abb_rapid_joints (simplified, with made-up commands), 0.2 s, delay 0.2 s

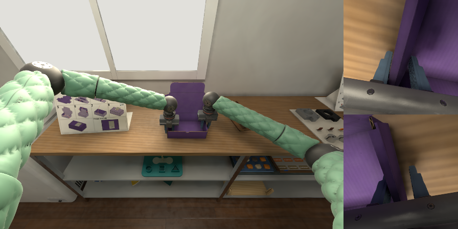R joints 53 42 -62 102 64 -96 51, 767 -216 849, 0 0 -100, 0 -100 0, 30. L joints 93 25 -116 101 87 -66 76, 730 12 845, -1 1 -100, -1 -100 -1, 30. Torso joints 714. Base. Head 0 40. Camera 152 -3 1481, 76 0 -65, 0 -100 0
T_ROB_R: MoveAbsJ [53.1,42.3,-61.5,102.0,64.1,-96.3,51.4], v10, fine, tool0;
T_ROB_R: g_MoveTo 30.3;
T_ROB_L: MoveAbsJ [92.8,25.3,-115.8,101.3,87.2,-65.6,75.5], v10, fine, tool0;
T_ROB_L: g_MoveTo 30.2;
Set_torso [713.6];
Set_base [0.0,0.0,0.0];
Set_head [-0.1,40.1];

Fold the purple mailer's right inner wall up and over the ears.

T_ROB_R: MoveAbsJ [54.9,42.8,-61.6,102.9,65.8,-97.6,52.2], v100, fine, tool0;
T_ROB_L: MoveAbsJ [94.9,25.7,-115.7,102.5,88.9,-66.2,75.5], v100, fine, tool0;
T_ROB_L: g_MoveTo 30.0;
Set_torso [709.6];
Set_base [-0.1,0.0,0.0];
Set_head [0.1,40.0];
